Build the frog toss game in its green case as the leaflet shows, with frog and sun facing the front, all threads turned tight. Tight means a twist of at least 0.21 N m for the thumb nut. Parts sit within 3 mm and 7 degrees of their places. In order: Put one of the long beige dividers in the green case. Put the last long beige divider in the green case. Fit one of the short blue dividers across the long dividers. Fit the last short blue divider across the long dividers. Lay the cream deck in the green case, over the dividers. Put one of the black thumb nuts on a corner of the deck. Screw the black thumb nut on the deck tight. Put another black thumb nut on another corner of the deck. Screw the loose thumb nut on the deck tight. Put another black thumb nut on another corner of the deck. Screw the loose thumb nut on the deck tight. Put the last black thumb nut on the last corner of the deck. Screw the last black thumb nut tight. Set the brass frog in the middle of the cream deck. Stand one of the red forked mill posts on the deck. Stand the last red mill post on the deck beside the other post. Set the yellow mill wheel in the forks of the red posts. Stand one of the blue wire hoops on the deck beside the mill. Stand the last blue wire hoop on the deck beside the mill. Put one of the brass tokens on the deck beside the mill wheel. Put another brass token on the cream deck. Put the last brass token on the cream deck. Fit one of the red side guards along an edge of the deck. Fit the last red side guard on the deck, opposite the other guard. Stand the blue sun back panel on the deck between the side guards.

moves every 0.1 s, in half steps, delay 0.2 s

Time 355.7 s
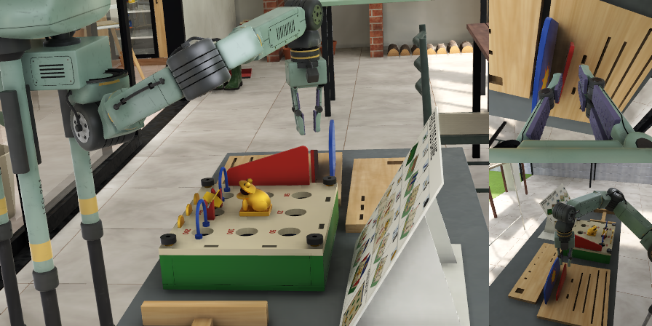C516 R528614698500600500400500491024e475564626

R503526505502516499500
R501516502502508499500
R500506500
hold
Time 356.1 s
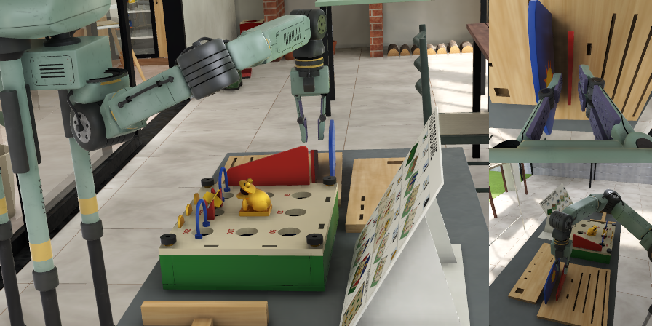C516 R530620702500600500401500512024e478565629

hold
R500520500
R500542500
R501556502
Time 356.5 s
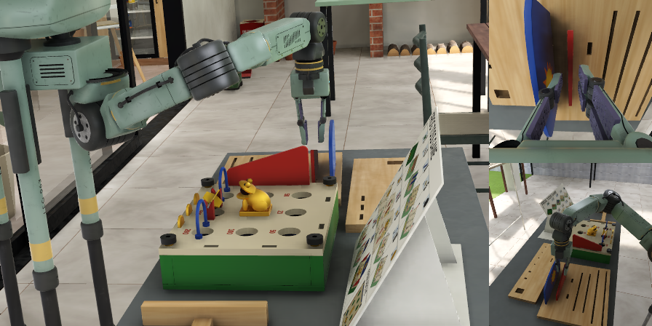C516 R530621702500600500401500513024e478565628

R501556502
R498546501
R498532501
R500514500
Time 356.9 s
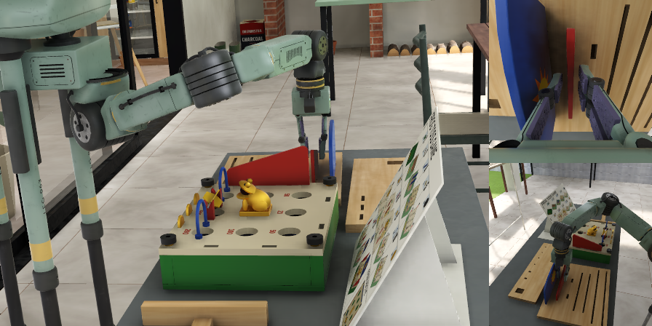C516 R530632702500600500401500513024e479569627

hold
hold
R500500500500500500476
hold
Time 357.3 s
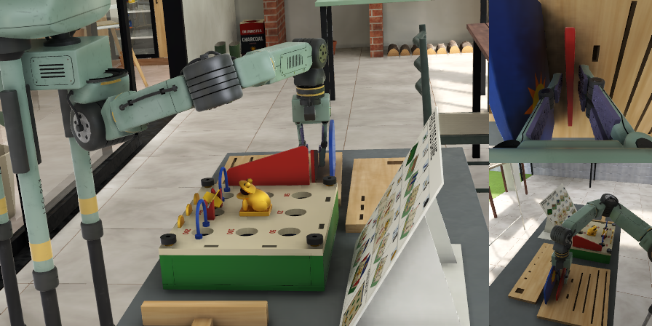C516 R530635702500600500401500513024e479571627

hold
hold
hold
hold
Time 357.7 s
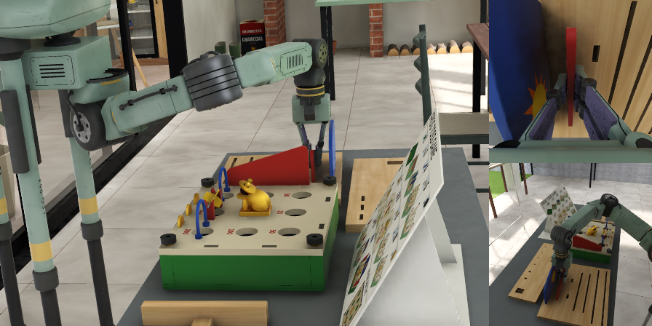C516 R530635702500600500401500513008e479571627

hold
hold
hold
hold
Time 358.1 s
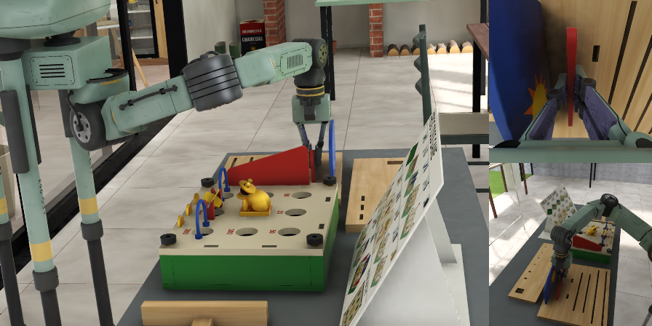C516 R530635702500600500401500513007e479571627

R500486500
R500470500
R500454500
R500446500
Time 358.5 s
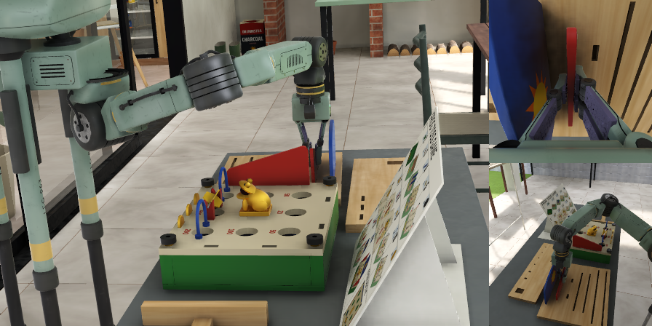C516 R530633702500600500401500513007e479571627

R500450500e496484506
R500464500
R500480500
hold
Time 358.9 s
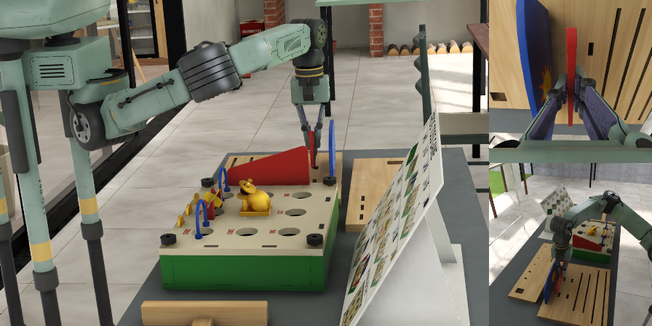C516 R530623702500600500401500513007e478567628

hold
R500500500
R500496500
R500476500500496500500
R499452498500490500500
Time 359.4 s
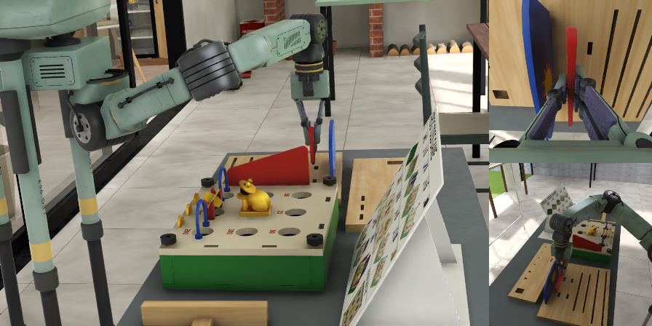C516 R530621702500600500401500513007e478566628

R497428495500478500500
R497414488500470500500
R492420468500466500500
R486432445498464501500e472494473
